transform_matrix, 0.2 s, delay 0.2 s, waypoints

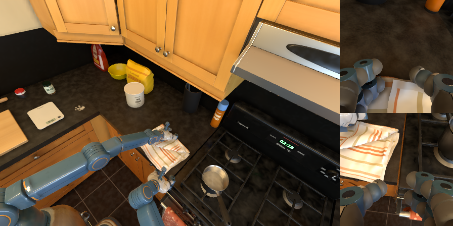R 554 -115 1047, 74 6 -67, 8 -100 0, 24, tips 0 -24 115, 15 23 118, -15 22 117. L 828 76 957, 82 -12 -56, 2 -97 23, 35, tips 0 29 116, 15 -28 117, -15 -28 117. Camera 296 -293 1870, 53 41 -74, 67 -74 8
right matrix: 0.663 0.085 0.744 0.554 0.056 -0.996 0.063 -0.115 0.746 0.000 -0.666 1.047; gripper: 0.024; thumb: 0.000 -0.024 0.115; index: 0.015 0.023 0.118; middle: -0.015 0.022 0.117
left matrix: 0.568 0.017 0.823 0.828 0.198 -0.973 -0.117 0.076 0.799 0.229 -0.556 0.957; gripper: 0.035; thumb: 0.000 0.029 0.116; index: 0.015 -0.028 0.117; middle: -0.015 -0.028 0.117

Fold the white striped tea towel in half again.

right matrix: 0.663 0.085 0.744 0.554 0.057 -0.996 0.063 -0.116 0.746 0.000 -0.666 1.047; thumb: 0.000 -0.025 0.116; index: 0.015 0.022 0.118; middle: -0.015 0.023 0.117
left matrix: 0.569 0.014 0.822 0.828 0.195 -0.974 -0.118 0.077 0.799 0.227 -0.557 0.957; thumb: 0.000 0.030 0.116
